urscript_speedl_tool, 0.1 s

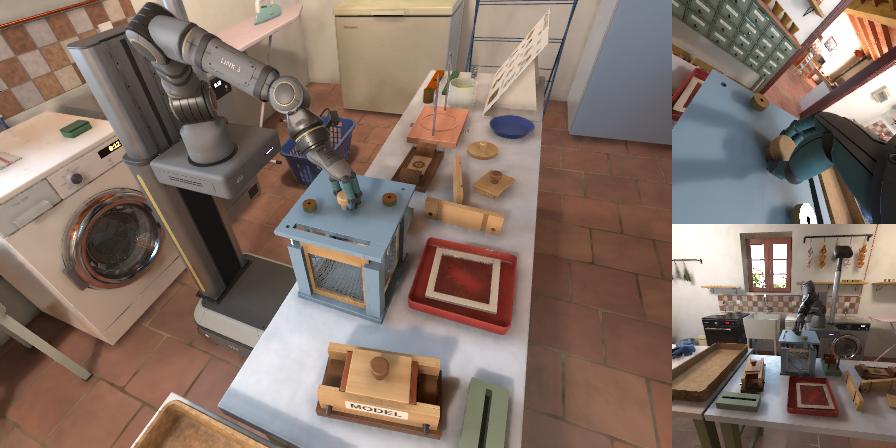R -23 431 535, 7 99 -8, 58 -11 -81, 18, tips 13 25 104, 20 58 105, 5 53 105. Base. Camera 659, -7 67 74, 100 10 0

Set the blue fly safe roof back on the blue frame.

speedl(in_tool([-0.005, -0.002, 0.036, -0.03, 0.05, 0.00]), a=5)
rq_move(246)
set_thumb([0.000, 0.000, 0.000])
set_index([0.000, 0.000, 0.000])
set_middle([0.000, 0.000, 0.000])
set_base([0.000, 0.000, 0.00])
